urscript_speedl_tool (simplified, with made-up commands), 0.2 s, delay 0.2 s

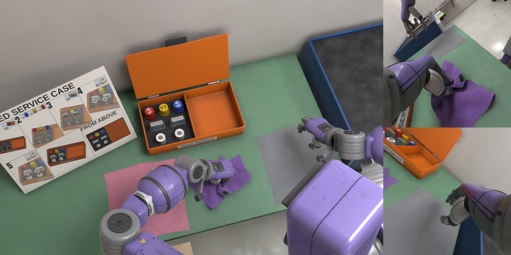R 346 1192 491, -1 100 2, -39 -2 92, 44, tips 15 29 124, 21 88 125, 4 88 125, -10 40 66. L 70 1284 387, 2 100 1, -94 2 -33, 3, tips 15 -30 125, 21 -47 125, 3 -50 126, -12 -47 122. Base. Camera 1300, -2 91 41, 100 3 0

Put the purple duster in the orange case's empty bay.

right: speedl(in_tool([0.000, 0.000, 0.000, 0.00, 0.00, 0.00]), a=5)
right: rq_move(138)
right: set_thumb([0.000, 0.000, 0.000])
right: set_index([0.000, 0.000, 0.000])
right: set_middle([0.000, 0.000, 0.000])
right: set_ring([0.000, 0.000, 0.000])
left: speedl(in_tool([0.000, -0.002, -0.051, 0.00, 0.00, 0.00]), a=5)
left: rq_move(255)
left: set_thumb([0.003, -0.038, -0.016])
left: set_index([-0.005, 0.021, -0.014])
left: set_middle([0.003, 0.007, -0.004])
left: set_ring([0.000, 0.000, 0.000])
set_base([0.000, 0.000, 0.00])
